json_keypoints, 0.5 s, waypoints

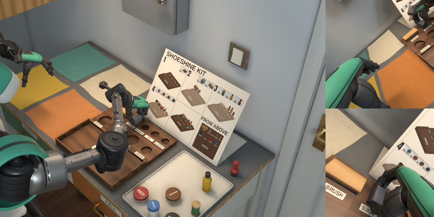R 640 39 41, 1 0 -100, 100 7 1, 34, tips 15 21 124, 24 70 125, 7 70 125, -10 43 56, -22 42 51. L 379 317 212, 0 0 -100, -100 0 0, 96, tips 15 12 123, 21 -106 124, 4 -106 125, -13 -107 122, -28 -104 102. Base. Camera -139 -981 1172, 51 57 -65, 74 -67 1
{"right": {"points": [638.9, 38.6, 161.2, 613.0, 36.8, 41.0, 666.9, 40.7, 41.5], "thumb": [14.8, 21.3, 124.1], "index": [23.7, 70.3, 125.1], "middle": [6.6, 70.5, 125.2], "ring": [-10.2, 42.6, 55.6], "little": [-22.0, 42.1, 50.7]}, "left": {"points": [379.1, 316.6, 332.4, 321.1, 316.5, 212.4, 437.1, 316.5, 212.3], "thumb": [15.0, 12.0, 123.1], "index": [21.1, -105.7, 124.2], "middle": [3.9, -106.2, 125.3], "ring": [-12.6, -106.9, 121.5], "little": [-28.1, -104.4, 102.2]}, "base": [0.0, 0.0, 0.000]}

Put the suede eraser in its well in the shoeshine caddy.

{"right": {"points": [638.9, 39.1, 157.2, 620.1, 38.1, 37.0, 659.5, 41.4, 37.3], "thumb": [15.5, 38.2, 120.2], "index": [22.7, 61.3, 123.2], "middle": [6.0, 62.2, 123.0], "ring": [-10.4, 42.9, 55.3], "little": [-21.6, 42.1, 50.8]}, "left": {"points": [379.2, 316.4, 332.4, 321.0, 316.5, 212.5, 437.0, 316.5, 212.3]}, "base": [-0.3, 0.3, 0.000]}
